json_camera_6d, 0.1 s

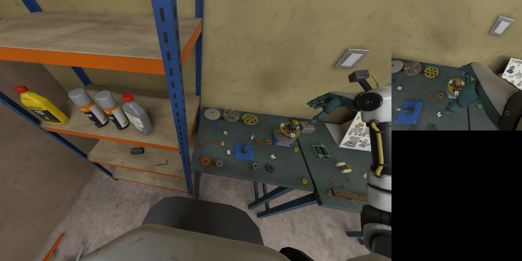R 464 -73 520, -34 45 83, 45 -69 56, 96, tips 15 -12 123, 21 106 124, 4 106 125, -13 107 122, -28 104 102. Base. Head 9 51. Camera 662, 0 -63 -78
{"arm": {"position": [0.464, -0.073, 0.520], "rotation": [-0.826, -0.563, -0.033, 0.451, -0.694, 0.560], "gripper": 0.096, "thumb": [0.015, -0.012, 0.123], "index": [0.021, 0.106, 0.124], "middle": [0.004, 0.106, 0.125], "ring": [-0.013, 0.107, 0.122], "little": [-0.028, 0.104, 0.102]}, "base": [0.000, 0.000, 0.000], "head": [0.154, 0.885]}

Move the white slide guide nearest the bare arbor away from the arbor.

{"arm": {"position": [0.464, -0.073, 0.521], "rotation": [-0.825, -0.565, -0.034, 0.452, -0.694, 0.560], "gripper": 0.096, "thumb": [0.015, -0.012, 0.123], "index": [0.021, 0.106, 0.124], "middle": [0.004, 0.106, 0.125], "ring": [-0.013, 0.107, 0.122], "little": [-0.028, 0.104, 0.102]}, "base": [0.004, 0.051, 0.022], "head": [0.154, 0.885]}
